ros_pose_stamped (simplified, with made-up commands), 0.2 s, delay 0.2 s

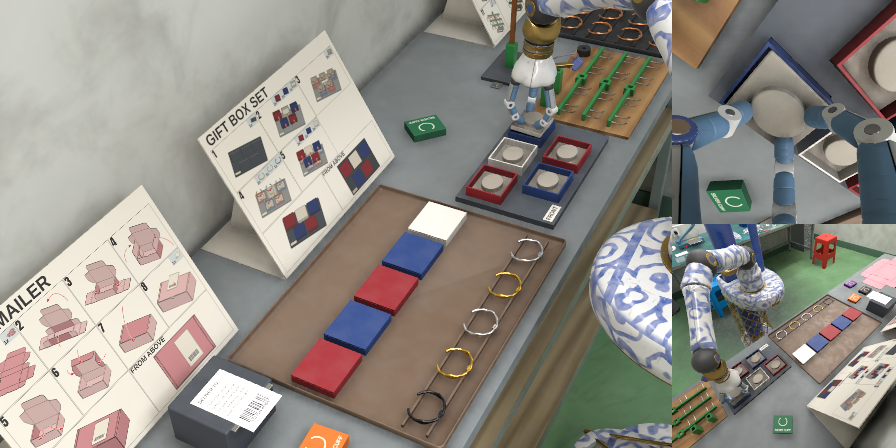R 512 -400 59, 5 5 -100, -22 97 4, 37, tips 0 -38 146, 24 14 146, -11 7 146. Base. Camera -44 1222 1172, 42 -65 -63, -86 -50 -6
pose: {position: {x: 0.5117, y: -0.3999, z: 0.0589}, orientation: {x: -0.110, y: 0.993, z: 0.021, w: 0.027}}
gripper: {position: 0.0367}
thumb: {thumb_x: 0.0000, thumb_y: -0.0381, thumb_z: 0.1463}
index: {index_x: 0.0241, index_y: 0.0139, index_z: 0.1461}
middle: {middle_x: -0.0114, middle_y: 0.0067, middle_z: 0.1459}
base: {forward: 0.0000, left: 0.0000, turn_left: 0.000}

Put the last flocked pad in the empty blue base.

pose: {position: {x: 0.5134, y: -0.3978, z: 0.0488}, orientation: {x: -0.111, y: 0.994, z: -0.003, w: -0.001}}
gripper: {position: 0.0200}
thumb: {thumb_x: 0.0000, thumb_y: -0.0303, thumb_z: 0.1447}
index: {index_x: 0.0168, index_y: 0.0091, index_z: 0.1434}
middle: {middle_x: -0.0049, middle_y: 0.0030, middle_z: 0.1428}
base: {forward: 0.0000, left: -0.0002, turn_left: 0.000}
